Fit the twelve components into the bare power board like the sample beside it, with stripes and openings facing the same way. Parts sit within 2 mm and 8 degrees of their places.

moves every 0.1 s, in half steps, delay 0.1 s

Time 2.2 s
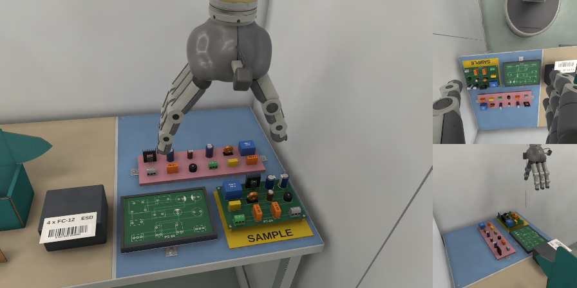C539 R509580356500600500400500492153t500408676i530590678m500590678r470590678e463477275

hold
Ri500503499r500503499
Ri500513494r500513494
Ri500520490r500520490
Ri500528483r500528483
Ri500522485r500522485
Ri500512491r500512491
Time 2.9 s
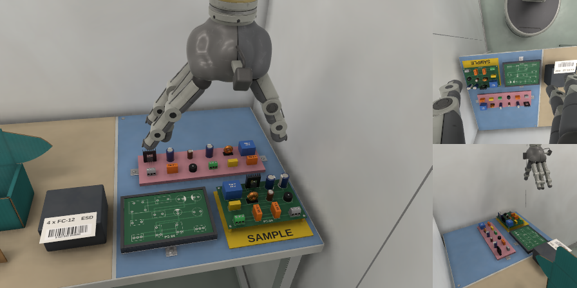C539 R509580356500600500400500492153t500407676i530618663m500590678r470618663e463477275

Ri500506494r500506494
hold
Rt500501500m500499500
R500500500500502500500t500509500m500491500
R499500502500504500500t500512500m500488500
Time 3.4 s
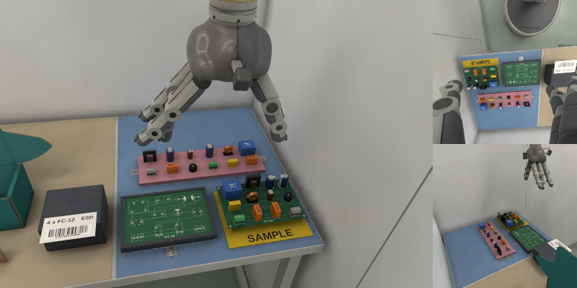C539 R509580356500600500400500493153t500410676i530619662m500587679r470619662e463477275

R498500507500514500500t500511500m500489500
R495500514500526500500t500509499m500490499
R495500520500538500500t500508499m500489499
R492500525500548500500t500507499m500489499
R490502527500552500500t500506500m500488500
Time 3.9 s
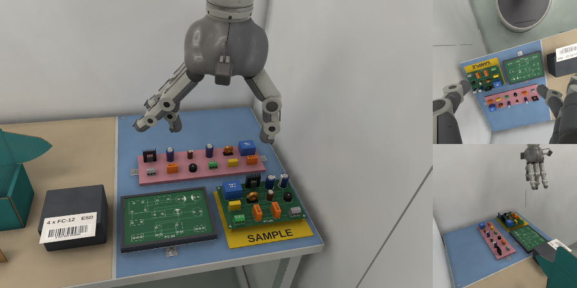C539 R508580359500600500401500516123t500424676i530619662m500570678r470619662e463478277

R490506525500554500500t500507500m500487500
R490516527500554500500t500508500m500494500
R492530527500554500500t500509500m500495500
R490546527500554500500t500509500m500497500
R490558527500554500500t500509500
